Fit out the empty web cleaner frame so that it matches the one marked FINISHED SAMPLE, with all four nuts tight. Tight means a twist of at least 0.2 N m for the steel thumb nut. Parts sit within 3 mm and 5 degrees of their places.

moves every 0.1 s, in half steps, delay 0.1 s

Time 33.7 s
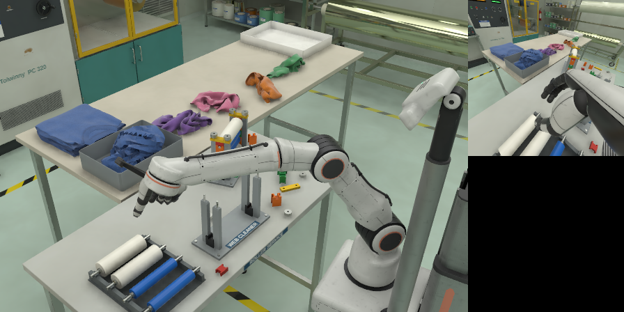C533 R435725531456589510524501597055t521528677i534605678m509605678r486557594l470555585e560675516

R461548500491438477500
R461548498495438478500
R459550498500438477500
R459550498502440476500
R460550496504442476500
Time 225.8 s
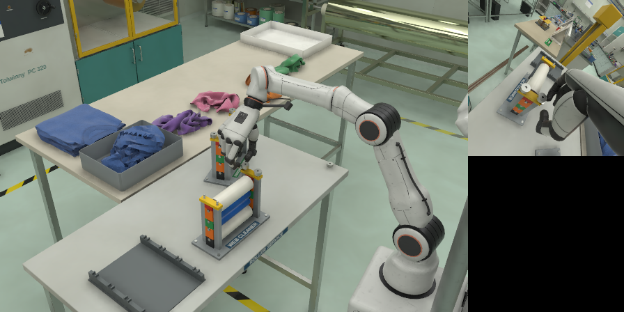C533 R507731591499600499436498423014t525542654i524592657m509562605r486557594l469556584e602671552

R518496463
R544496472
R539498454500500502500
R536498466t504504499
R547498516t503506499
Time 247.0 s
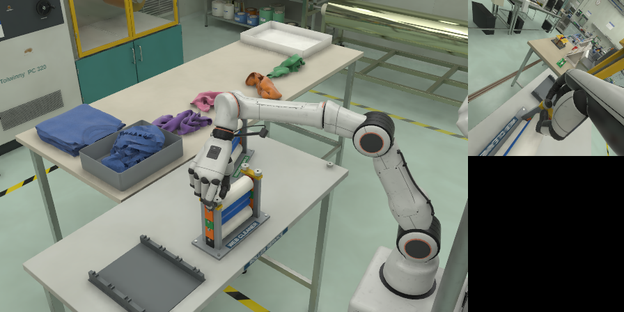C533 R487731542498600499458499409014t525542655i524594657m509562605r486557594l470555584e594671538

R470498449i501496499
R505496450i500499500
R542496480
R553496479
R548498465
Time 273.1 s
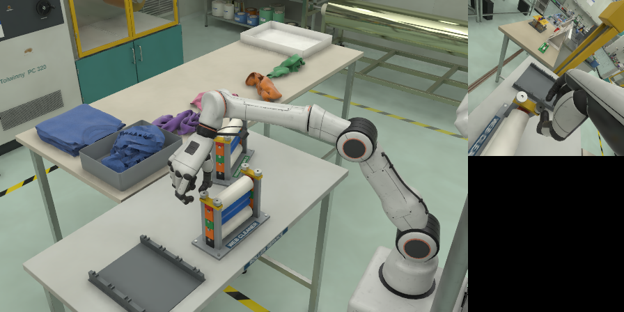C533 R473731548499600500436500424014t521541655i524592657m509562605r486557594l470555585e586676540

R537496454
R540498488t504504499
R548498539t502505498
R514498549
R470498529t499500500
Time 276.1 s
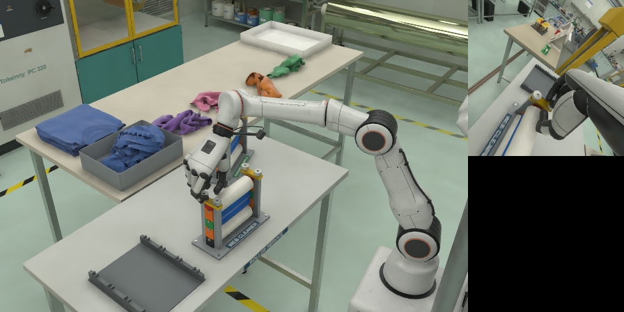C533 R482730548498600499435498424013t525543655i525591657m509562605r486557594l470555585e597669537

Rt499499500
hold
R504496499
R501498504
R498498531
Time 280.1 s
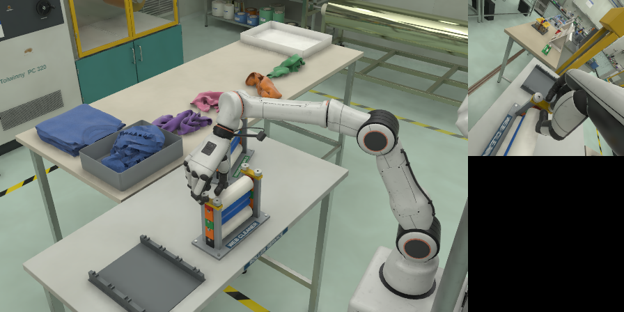C533 R484730548498600500435498424013t526542655i524591657m509562605r486557594l470555585e598668537

R456498536i499501500
R466500553t499499500i499499499
R464500511
R459498460
R492498450
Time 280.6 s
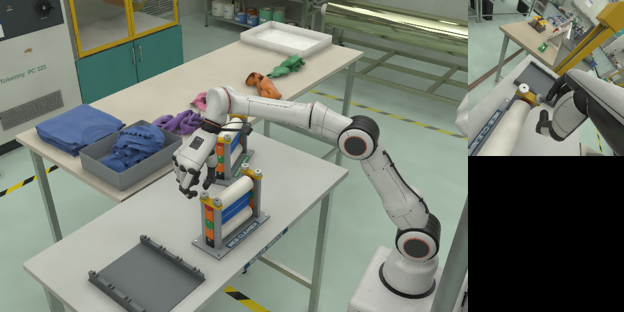C533 R473730552499600499435499424014t525542654i524592657m509562605r486557594l470555585e587676542

R536496472
R548494467
R539496454t505502500
R542496490t504505499
R546498539t503505499
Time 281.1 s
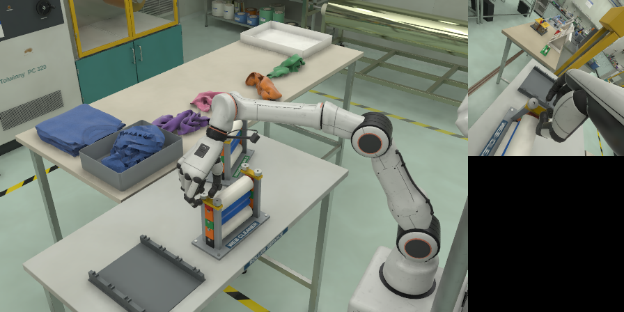C533 R480730542498600500436499424016t524540655i524592656m509562605r486557594l470555585e594670537

R513498547t500501500
R470498527
R458498537t499499500
R460496558
R446496532i498503501
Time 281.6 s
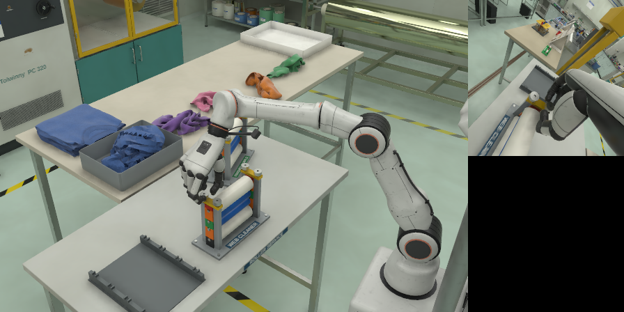C533 R480730548499600498437498422013t525542655i527591656m509562605r486557594l470555585e593672539

R435498498i497501501
R484504473i499499500
R539498483
R546492497
R521494499
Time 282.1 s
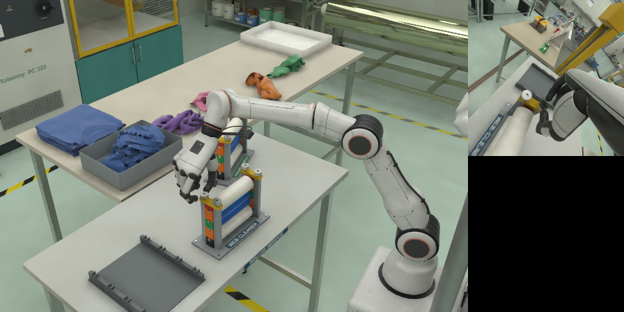C533 R477730548498600500436499424015t524541655i524592657m509562605r486557594l470555585e589674540

R502500500
hold
R504496501
R504476499
R502460500
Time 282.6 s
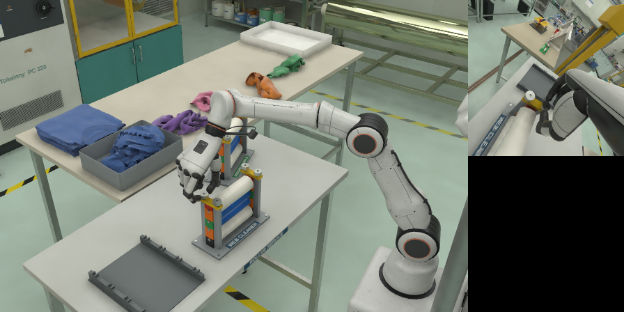C533 R478730548498600500435499424014t524541654i524592657m509562605r486557594l470555585e592672539

R502456500
R502468500
R502482500
hold
R504498501
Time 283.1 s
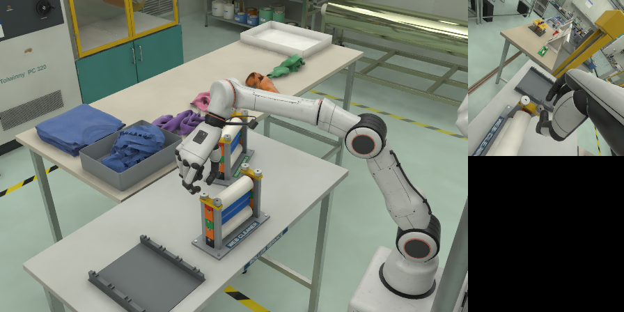C533 R478722548498600500435499424014t524541654i524592657m509562605r486557594l470555585e591673539

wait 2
Rt500496506i500504506m499500506
Rt500481517i499522518m498502527
Rt500465522i501541521m496539562
Rt498453514i508543512m499572563
Rt498462504i506529502m500573540
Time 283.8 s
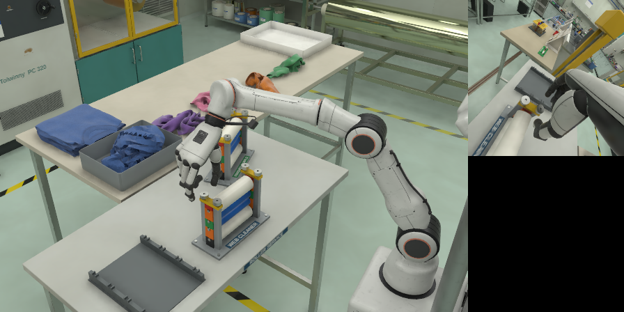C533 R478722548498600500435499424067t524514676i524626679m506580655r486557594l470555585e591673539

Rt497479498i507510499m503550510
Rt499492498i504507498m502523500
Ri503504499
hold
hold
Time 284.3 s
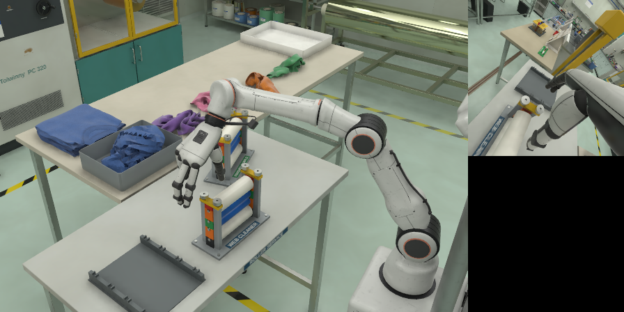C533 R478722548498600500435499424136t522485675i533649677m508649678r486557594l470555585e591673539

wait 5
Rt500503501i500499500m500499500
R502496500t500512502i500494501m500493500
R504494499t500517501i500489501m500488500
Rt500514500i500486500m500488500
Rt499510500i501488500m501488500
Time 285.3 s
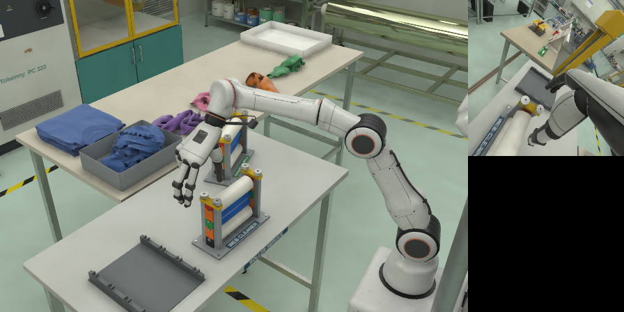C533 R478722548498600500435499424125t522496677i533642678m508642678r486557594l470555585e591673539

Rt499511500i501489500m501488500
Rt500514500i500487500m500488500
R504496501t500512500i500488500m500488500
Rt500511500i500488500m500488500
Rt500510500i500488500m500488500
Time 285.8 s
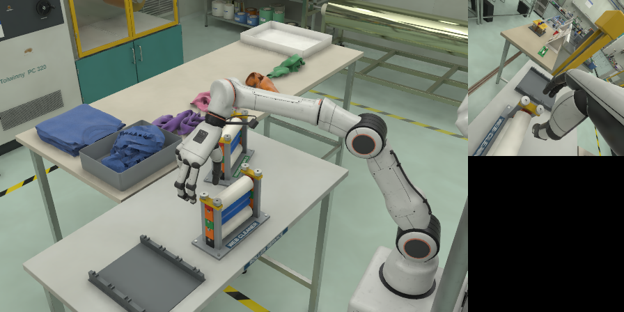C533 R478721548498600500435499424085t521515677i534620678m509623678r486557594l470555585e591672539

Rt500509500i500488500m500488500
Rt500509500i500488500m500488500
R504496501t500509500i500488500m500488500
Rt500509500i500488500m500488500
R504496499t500509500i500495500m500489500
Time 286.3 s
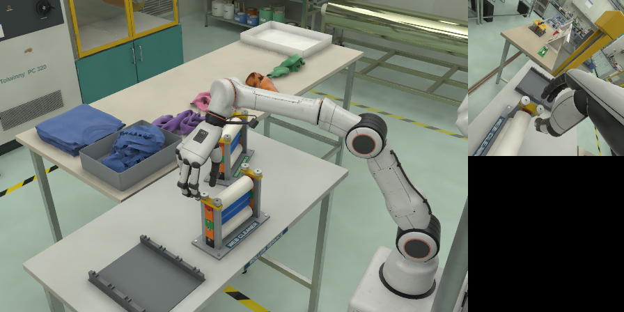C533 R478721548498600500435499424052t521529677i534602678m509603678r486557594l470555585e591672539

Rt500509500i500495500m500495500
R502496500t500503500i500497500m500496500
R502496500t500503500
Rt500503499i500498499m500497499l500500499
Rt500502500i500499500m500499500l500501500
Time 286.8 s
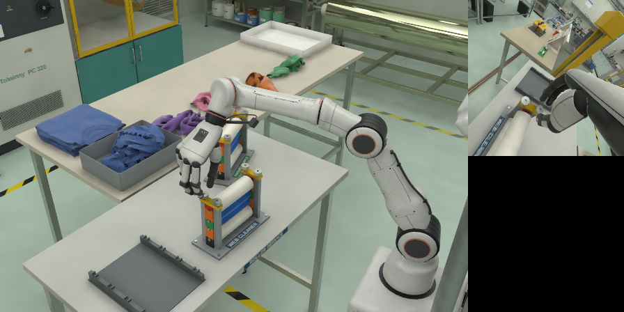C533 R478721548498600500435499424032t521539677i534593678m509592678r486557594l470555585e591672539

Rm500501500l500500501
R504496501l500500501
Rm500501500
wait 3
R504498499
hold
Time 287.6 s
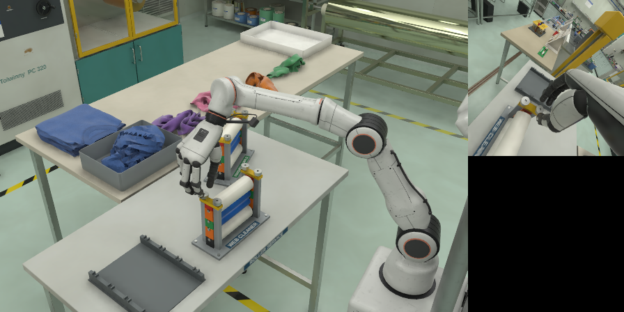C533 R478720548498600500435499424030t521541677i534592678m509592678r486557594l470555585e592672539

hold
hold
R504496501
hold
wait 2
R502510500500500498500
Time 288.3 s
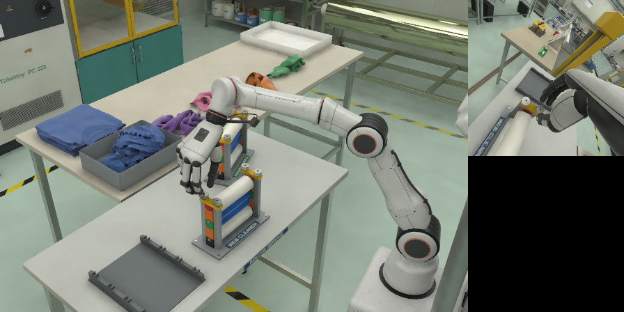C533 R479720548498600500435499424030t521541677i534592678m509592678r486557594l470555585e592672539

R504522501
R504526501
R504518501t500503500i500497500m500498500
R502508500t500505500i500495500m500495500
R502502499t500505500i500495500
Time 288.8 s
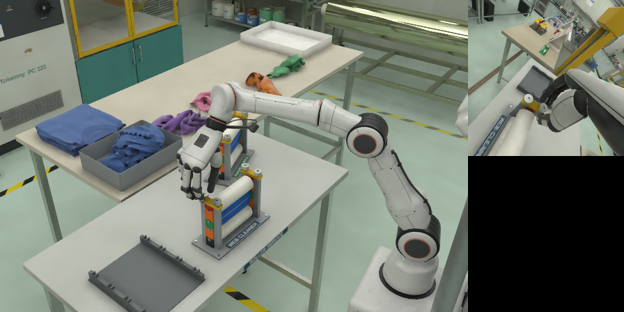C533 R479725548499600500435500424027t521542677i534590678m509591678r486557594l470555585e592672539

R502498499500502500500t500505500i500494500m500495500
R504498501500504500500t500504500i500494500m500495500
R504498501500506500500t500499500i500494500m500500501
R504498501500510500500t500506498i499497499m500498499l500500499
R504498501500524502500t502517494i498493496m499492496r500501497l501500496
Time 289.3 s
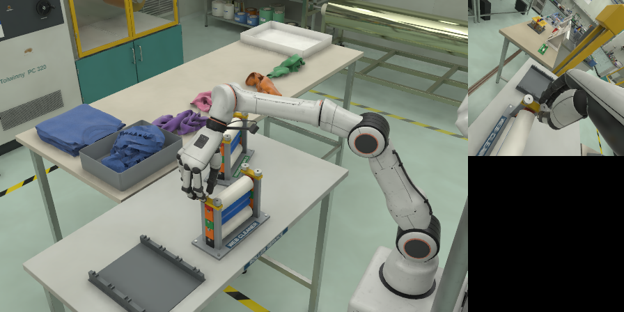C533 R479726547500600500433500426018t521546677i534584679m509587679r486557594l470555585e593671538

R504498501500540502500t503528490i497488495m499487494r500500496
R504496501501548502500t504529490i497487495m499487494r500500496l501501496
R502496500501548502500i497486495r500500496l501501496
R502496500501548502500r500500496
R500496502502548500500t509527490r500501496l501501497
